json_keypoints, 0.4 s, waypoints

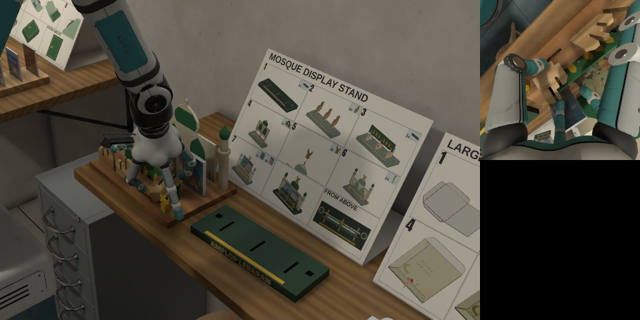R 540 159 61, 23 21 -95, 97 -5 22, 74, tips 0 -45 147, 113 -36 129, 27 36 147, -26 36 147, -113 -37 129. Base. Camera -108 -725 811, 59 59 -54, 73 -69 4
{"arm": {"points": [512.5, 133.6, 174.9, 494.0, 161.6, 50.5, 585.6, 156.6, 71.3], "thumb": [0.0, -44.8, 146.9], "index": [113.0, -36.4, 129.2], "middle": [26.9, 36.2, 146.6], "ring": [-26.4, 36.5, 146.7], "little": [-113.0, -36.5, 129.1]}, "base": [0.0, 0.0, 0.000]}

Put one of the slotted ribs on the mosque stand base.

{"arm": {"points": [507.2, 135.0, 170.7, 488.7, 163.1, 46.2, 580.4, 158.0, 67.1], "thumb": [0.0, -44.6, 146.9], "index": [112.3, -36.1, 129.8], "middle": [27.0, 36.4, 146.7], "ring": [-26.8, 36.5, 146.6], "little": [-113.0, -36.4, 129.2]}, "base": [-0.1, -0.1, 0.000]}
